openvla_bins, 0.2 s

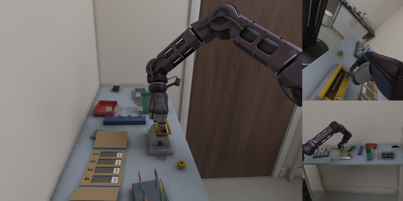R 37 88 734, -2 92 40, 7 40 -91, 1, tips 18 30 103, 13 51 105, 6 38 53, -9 36 47, -18 35 43. Base. Camera 476, 3 -91 -41

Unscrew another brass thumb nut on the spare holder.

128 128 128 128 128 128 0 127 123 130 128 133 130 128 128 128 128 128 128 128 128 128 128 128 128
